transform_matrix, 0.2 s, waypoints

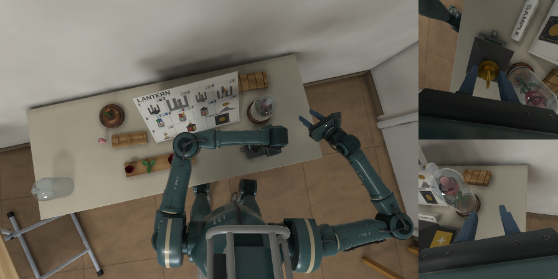R 513 -299 943, 63 43 -64, 57 -82 0, 42. L 391 -122 942, 0 -1 -100, 94 35 -1, 39. Base. Camera 288 101 1922, 11 0 -99, 4 -100 0
right matrix: 0.530 0.566 0.632 0.513 0.363 -0.824 0.434 -0.299 0.767 0.000 -0.642 0.943; gripper: 0.042
left matrix: -0.350 0.937 -0.004 0.391 0.937 0.350 -0.006 -0.122 -0.005 -0.006 -1.000 0.942; gripper: 0.039
base: 0.000 0.000 0.000

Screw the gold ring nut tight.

right matrix: 0.529 0.566 0.632 0.512 0.363 -0.824 0.434 -0.299 0.767 0.000 -0.642 0.943
left matrix: -0.640 0.768 -0.001 0.391 0.768 0.640 -0.007 -0.122 -0.004 -0.006 -1.000 0.942
